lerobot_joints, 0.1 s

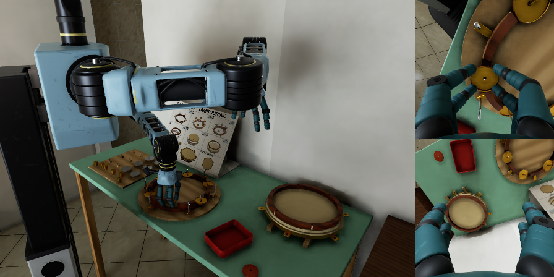R joints 92 31 -83 85 -89 98 144, 522 -127 364, 0 0 -100, 0 100 0, 112, tips 19 -66 131, 19 66 131, -19 66 131, -19 -66 131. L joints 44 20 -95 104 -138 83 140, 279 2 56, 0 0 -100, 64 77 0, 24, tips 19 20 130, 19 -20 131, -19 -20 130, -19 20 130. Torso joints 862. Base. Camera 8 -817 651, 43 82 -38, 89 -46 0
{"right_j1.pos": 91.9, "right_j2.pos": 31.0, "right_j3.pos": -83.0, "right_j4.pos": 84.9, "right_j5.pos": -89.1, "right_j6.pos": 98.2, "right_j7.pos": 144.1, "right_grip.pos": 100, "right_thumb_x.pos": 18.6, "right_thumb_y.pos": -65.9, "right_thumb_z.pos": 131.2, "right_index_x.pos": 18.6, "right_index_y.pos": 65.7, "right_index_z.pos": 131.2, "right_middle_x.pos": -18.6, "right_middle_y.pos": 65.7, "right_middle_z.pos": 131.2, "right_ring_x.pos": -18.6, "right_ring_y.pos": -65.7, "right_ring_z.pos": 131.2, "left_j1.pos": 43.8, "left_j2.pos": 19.6, "left_j3.pos": -94.6, "left_j4.pos": 104.0, "left_j5.pos": -137.6, "left_j6.pos": 82.8, "left_j7.pos": 139.8, "left_grip.pos": 21, "left_thumb_x.pos": 19.2, "left_thumb_y.pos": 19.8, "left_thumb_z.pos": 130.3, "left_index_x.pos": 18.6, "left_index_y.pos": -20.4, "left_index_z.pos": 130.5, "left_middle_x.pos": -18.6, "left_middle_y.pos": -20.4, "left_middle_z.pos": 130.4, "left_ring_x.pos": -18.6, "left_ring_y.pos": 20.3, "left_ring_z.pos": 130.4, "t1.pos": 862.1, "forward.pos": 0.0, "left.pos": 0.0, "turn_left.pos": 0.0}

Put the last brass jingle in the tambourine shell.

{"right_j1.pos": 91.9, "right_j2.pos": 31.0, "right_j3.pos": -83.0, "right_j4.pos": 84.9, "right_j5.pos": -89.1, "right_j6.pos": 98.2, "right_j7.pos": 144.1, "right_grip.pos": 100, "right_thumb_x.pos": 18.6, "right_thumb_y.pos": -65.8, "right_thumb_z.pos": 131.2, "right_index_x.pos": 18.6, "right_index_y.pos": 65.7, "right_index_z.pos": 131.2, "right_middle_x.pos": -18.6, "right_middle_y.pos": 65.7, "right_middle_z.pos": 131.2, "right_ring_x.pos": -18.6, "right_ring_y.pos": -65.7, "right_ring_z.pos": 131.2, "left_j1.pos": 43.2, "left_j2.pos": 19.3, "left_j3.pos": -95.0, "left_j4.pos": 102.6, "left_j5.pos": -138.3, "left_j6.pos": 81.6, "left_j7.pos": 139.5, "left_grip.pos": 8, "left_thumb_x.pos": 18.3, "left_thumb_y.pos": 11.8, "left_thumb_z.pos": 128.1, "left_index_x.pos": 18.6, "left_index_y.pos": -6.6, "left_index_z.pos": 126.0, "left_middle_x.pos": -18.6, "left_middle_y.pos": -6.9, "left_middle_z.pos": 125.9, "left_ring_x.pos": -18.6, "left_ring_y.pos": 7.0, "left_ring_z.pos": 126.1, "t1.pos": 862.1, "forward.pos": 0.0, "left.pos": -0.1, "turn_left.pos": 0.0}
